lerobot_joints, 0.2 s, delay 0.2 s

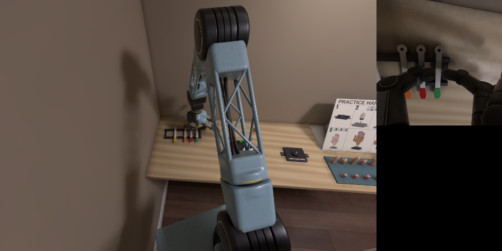R joints 7 43 -2 110 -6 23 106, 692 -112 31, 6 -8 -100, -32 -95 5, 13, tips 0 -19 158, 30 125 157, 0 17 161, -30 125 157. Torso joints 478. Camera 15 178 868, 64 -22 -74, -32 -95 0
{"j1.pos": 6.7, "j2.pos": 42.7, "j3.pos": -2.2, "j4.pos": 109.9, "j5.pos": -6.0, "j6.pos": 23.3, "j7.pos": 105.6, "grip.pos": 8, "thumb_x.pos": 0.0, "thumb_y.pos": -19.4, "thumb_z.pos": 158.1, "index_x.pos": 30.3, "index_y.pos": 124.7, "index_z.pos": 156.8, "middle_x.pos": 0.0, "middle_y.pos": 16.8, "middle_z.pos": 160.5, "ring_x.pos": -30.3, "ring_y.pos": 124.7, "ring_z.pos": 156.7, "t1.pos": 478.0}

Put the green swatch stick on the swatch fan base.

{"j1.pos": 6.6, "j2.pos": 43.9, "j3.pos": -2.3, "j4.pos": 109.6, "j5.pos": -5.8, "j6.pos": 22.3, "j7.pos": 105.6, "grip.pos": 8, "thumb_x.pos": 0.0, "thumb_y.pos": -19.1, "thumb_z.pos": 158.1, "index_x.pos": 30.3, "index_y.pos": 124.5, "index_z.pos": 157.4, "middle_x.pos": 0.0, "middle_y.pos": 16.7, "middle_z.pos": 160.4, "ring_x.pos": -30.3, "ring_y.pos": 124.3, "ring_z.pos": 157.2, "t1.pos": 478.0}
